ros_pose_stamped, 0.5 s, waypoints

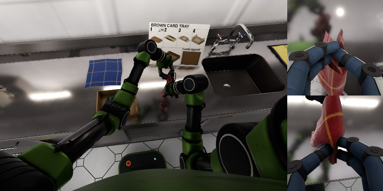R 458 -229 185, 48 -21 -85, 1 -97 24, 1, tips 0 -11 145, 12 7 146, -12 6 146. L 561 -223 176, -13 -24 -96, 0 -97 24, 0, tips 0 5 146, 12 -3 146, -12 -7 149. Base. Camera 99 -11 813, 48 -7 -88, -15 -99 0
right_pose: {position: {x: 0.4581, y: -0.2291, z: 0.1848}, orientation: {x: 0.962, y: 0.033, z: 0.246, w: 0.117}}
right_gripper: {position: 0.0006}
right_thumb: {thumb_x: 0.0000, thumb_y: -0.0108, thumb_z: 0.1452}
right_index: {index_x: 0.0115, index_y: 0.0074, index_z: 0.1461}
right_middle: {middle_x: -0.0115, middle_y: 0.0062, middle_z: 0.1460}
left_pose: {position: {x: 0.5608, y: -0.2226, z: 0.1759}, orientation: {x: 0.991, y: -0.008, z: -0.063, w: 0.120}}
left_gripper: {position: 0.0000}
left_thumb: {thumb_x: 0.0000, thumb_y: 0.0048, thumb_z: 0.1461}
left_index: {index_x: 0.0115, index_y: -0.0027, index_z: 0.1456}
left_middle: {middle_x: -0.0115, middle_y: -0.0067, middle_z: 0.1486}
base: {forward: 0.0000, left: 0.0000, turn_left: 0.000}

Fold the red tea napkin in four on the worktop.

right_pose: {position: {x: 0.4550, y: -0.2771, z: 0.1690}, orientation: {x: 0.944, y: 0.060, z: 0.229, w: 0.230}}
right_gripper: {position: 0.0000}
right_thumb: {thumb_x: 0.0000, thumb_y: -0.0012, thumb_z: 0.1410}
right_index: {index_x: 0.0115, index_y: 0.0012, index_z: 0.1427}
right_middle: {middle_x: -0.0115, middle_y: -0.0005, middle_z: 0.1432}
left_pose: {position: {x: 0.5574, y: -0.2728, z: 0.1582}, orientation: {x: 0.969, y: -0.010, z: -0.056, w: 0.239}}
left_gripper: {position: 0.0004}
left_thumb: {thumb_x: 0.0000, thumb_y: -0.0064, thumb_z: 0.1411}
left_index: {index_x: 0.0115, index_y: 0.0017, index_z: 0.1435}
left_middle: {middle_x: -0.0115, middle_y: 0.0049, middle_z: 0.1435}
base: {forward: 0.0000, left: 0.0001, turn_left: 0.000}
